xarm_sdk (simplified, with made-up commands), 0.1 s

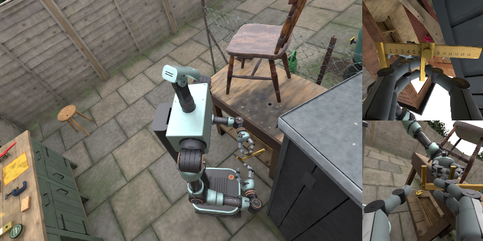R 271 -73 91, -26 96 -11, 83 28 49, 39, tips 0 -29 145, 12 28 146, -12 28 146. L 313 23 121, 26 -96 -5, 87 22 45, 5, tips 0 11 144, 12 -10 146, -12 -10 146. Camera 310 -586 1334, -31 56 -77, 95 15 -28
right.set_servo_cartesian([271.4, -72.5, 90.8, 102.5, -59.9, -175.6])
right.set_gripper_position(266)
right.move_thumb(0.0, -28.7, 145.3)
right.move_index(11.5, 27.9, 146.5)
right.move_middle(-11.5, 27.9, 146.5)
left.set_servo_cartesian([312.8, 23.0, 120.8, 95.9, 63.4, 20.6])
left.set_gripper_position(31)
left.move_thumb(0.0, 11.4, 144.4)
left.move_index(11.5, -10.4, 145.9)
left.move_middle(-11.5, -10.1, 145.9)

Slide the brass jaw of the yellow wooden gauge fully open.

right.set_servo_cartesian([267.0, -56.4, 88.0, 91.9, -62.8, -167.6])
right.set_gripper_position(268)
right.move_thumb(0.0, -29.4, 145.5)
right.move_index(11.5, 28.2, 146.7)
right.move_middle(-11.5, 28.2, 146.7)
left.set_servo_cartesian([312.7, 23.2, 121.0, 96.0, 63.4, 20.6])
left.set_gripper_position(0)
left.move_thumb(0.0, -14.0, 129.5)
left.move_index(11.5, 9.9, 135.6)
left.move_middle(-11.5, 10.8, 134.9)
